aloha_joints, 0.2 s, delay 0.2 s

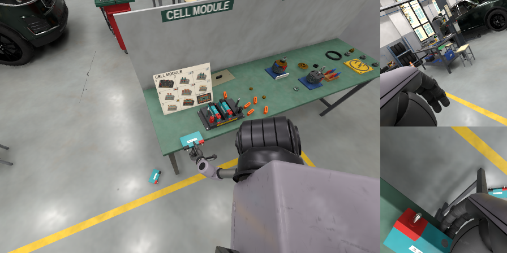R joints -30 7 72 -77 -40 -57, 221 -457 816, 55 -83 0, 0 0 -100, 43, tips 15 18 125, 23 76 126, 5 76 125, -11 40 66, -27 38 60. L joints -57 8 134 -1 -23 17, 229 275 985, 30 -14 -94, -95 -10 -29, 42, tips 15 -18 124, 23 -75 125, 5 -75 125, -13 -76 122, -34 -76 109. Torso joints 617. Base. Camera 173 -67 1715, 10 -51 -86, -98 -19 0
[-0.999, 0.144, 2.347, -0.010, -0.396, 0.305, 0.43, 0.015, -0.018, 0.124, 0.023, -0.075, 0.125, 0.005, -0.075, 0.125, -0.013, -0.076, 0.122, -0.034, -0.076, 0.109, -0.521, 0.119, 1.252, -1.340, -0.699, -0.991, 0.45, 0.015, 0.018, 0.125, 0.023, 0.076, 0.126, 0.005, 0.076, 0.125, -0.011, 0.040, 0.066, -0.027, 0.038, 0.060, 0.617, 0.000, 0.000, 0.000]

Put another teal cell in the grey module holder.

[-0.999, 0.143, 2.348, -0.009, -0.397, 0.304, 0.44, 0.015, -0.018, 0.124, 0.023, -0.075, 0.125, 0.005, -0.074, 0.125, -0.013, -0.076, 0.122, -0.034, -0.076, 0.109, -0.521, 0.119, 1.253, -1.340, -0.700, -0.991, 0.25, 0.015, 0.029, 0.125, 0.022, 0.065, 0.126, 0.005, 0.066, 0.125, -0.011, 0.040, 0.067, -0.027, 0.038, 0.060, 0.617, 0.000, 0.000, 0.000]
